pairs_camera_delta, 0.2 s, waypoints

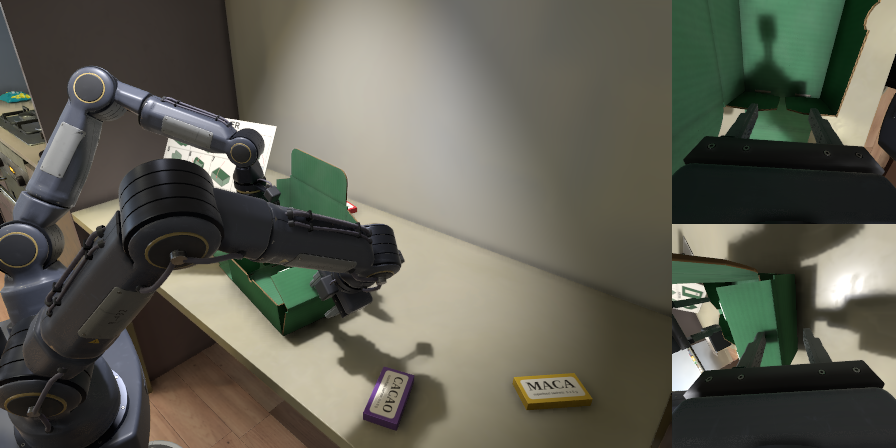R -23 139 854, -36 43 83, 46 85 -25, 54. L -182 37 1047, 3 89 46, -80 30 -51, 74. Base. Camera 599, -2 -89 -46

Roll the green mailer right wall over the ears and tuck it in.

R: position x=-15 y=-13 z=+16 rotation rx=-5.3 ry=+2.0 rz=-3.5 grip=-1 | L: position x=-2 y=+11 z=+5 rotation rx=-0.1 ry=-0.2 rz=+0.3 grip=+1 | base forward=+0 left=+0 turn_left=+0.0
